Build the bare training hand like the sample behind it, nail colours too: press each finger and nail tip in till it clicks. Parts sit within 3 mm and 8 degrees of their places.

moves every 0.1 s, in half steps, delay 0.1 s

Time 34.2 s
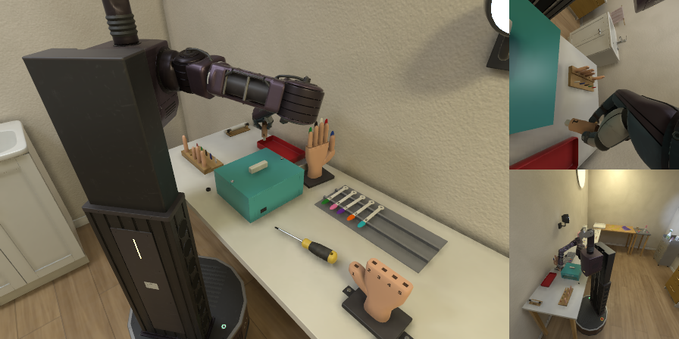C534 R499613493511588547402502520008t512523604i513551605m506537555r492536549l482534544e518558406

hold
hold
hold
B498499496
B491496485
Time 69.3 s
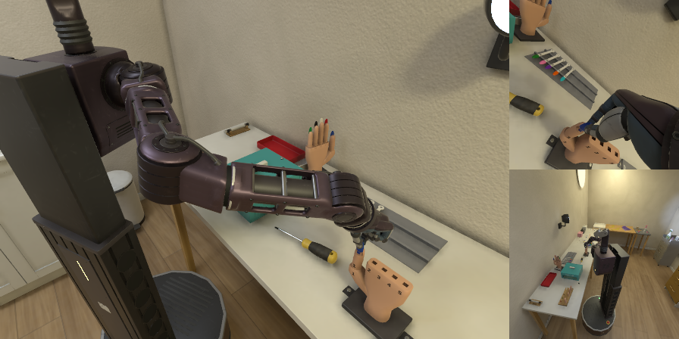C534 R545614354503600499583498555000t513534604i514545606m505537554r492536548l482534544e461556342

hold
hold
hold
R498504504t502511496i502490496m500500499
Rt502512496i502489496
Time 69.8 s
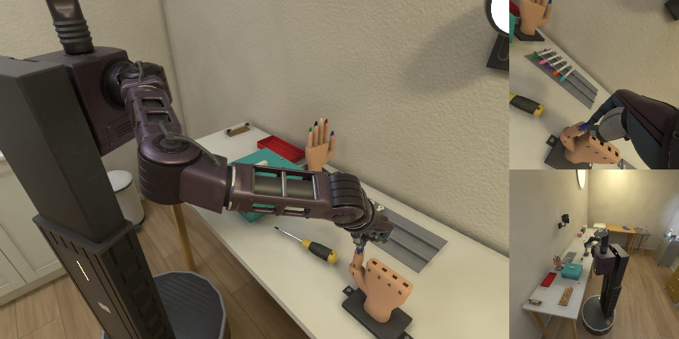C534 R545615354503600499583498555000t513534604i514545605m505537554r492536548l482534544e461556342

R498504504t502511496r500500499l500501499
Rm500500499
hold
hold
R499508502500504500500t503515494i503484493
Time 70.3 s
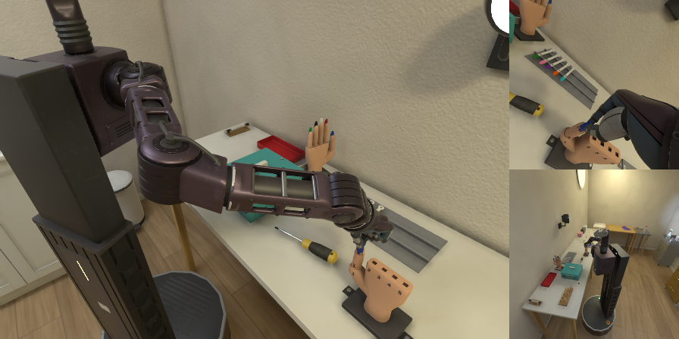C534 R545615354504600499583498555000t513535604i514546606m505538553r492536547l482535543e461556342

R499512502500506500500t503516494i503483493
R497514501
R497516501499502502500
R499516502
hold
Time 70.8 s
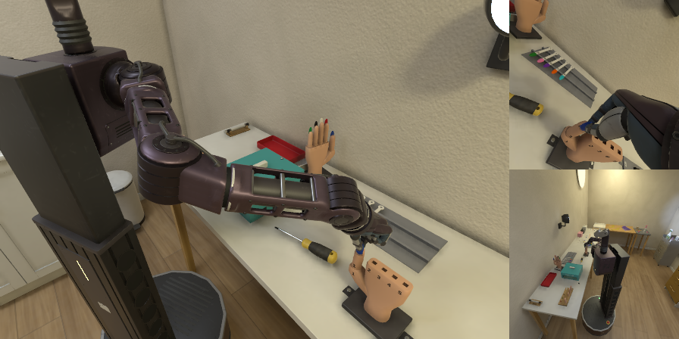C534 R545616354504600499585497553000t512536604i514546606m505537553r492536547l482535543e461557342

hold
R499504502i504482492
R497498501
R497496501
R496496503
R498496504
